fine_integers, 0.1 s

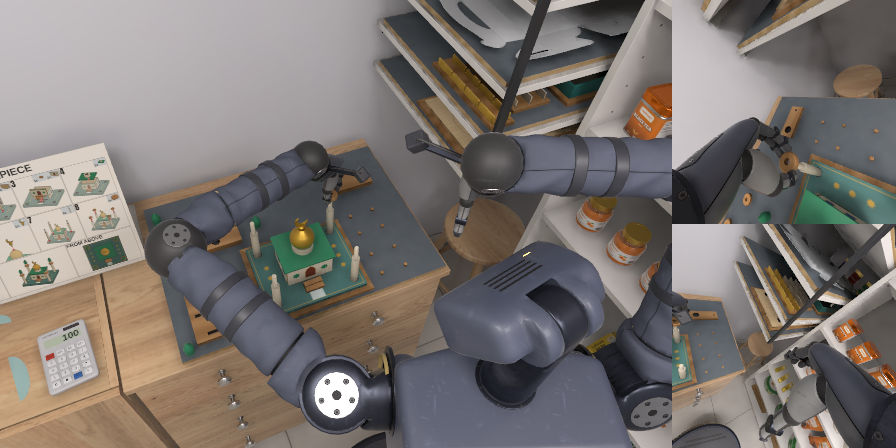R 330 0 444, 0 0 -100, 87 -50 0, 96, tips 15 -12 123, 21 106 124, 4 106 125, -13 107 122, -28 104 102. L 589 218 179, -2 1 -100, -95 32 3, 26, tips 15 -26 125, 24 -67 126, 6 -67 125, -10 -43 56, -22 -42 50. Base. Camera -198 250 1077, 61 -4 -79, -3 -100 2
33000,10,44373,27162,15726,38,9600,1493,-1203,12306,2111,10566,12424,395,10634,12532,-1254,10670,12162,-2815,10436,10223,58905,21793,17906,18277,-25406,-387,2569,1535,-2627,12457,2361,-6706,12556,593,-6685,12539,-1008,-4322,5556,-2195,-4168,5046,0,0,0

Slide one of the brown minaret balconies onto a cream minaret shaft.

33016,1,44364,27163,15727,36,9600,1492,-1200,12307,2112,10562,12425,393,10631,12533,-1256,10666,12164,-2816,10434,10224,58789,21738,17470,18294,-25437,-267,1119,1605,-3656,12185,2286,-6273,12417,586,-6173,12369,-1021,-4350,5544,-2155,-4169,5040,1,-4,3
